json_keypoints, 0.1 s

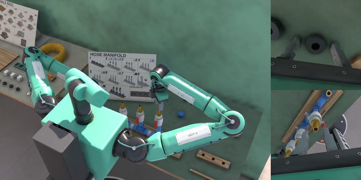R 361 -203 304, 0 1 -100, -66 -75 0, 34. L 374 233 15, 0 1 -100, 50 -87 -1, 72. Base. Camera -547 -645 1443, 59 37 -71, 49 -87 -5
{"right": {"points": [360.7, -204.1, 424.4, 378.8, -183.2, 304.5, 342.8, -223.7, 304.3]}, "left": {"points": [374.6, 231.7, 135.2, 397.0, 192.9, 14.8, 351.5, 272.6, 15.7]}, "base": [0.0, 0.0, 0.000]}

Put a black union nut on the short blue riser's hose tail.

{"right": {"points": [361.0, -204.0, 424.7, 379.1, -182.9, 304.8, 343.0, -223.4, 304.5]}, "left": {"points": [374.6, 232.0, 135.5, 386.8, 210.5, 15.3, 361.5, 255.7, 15.8]}, "base": [0.0, 0.1, 0.000]}
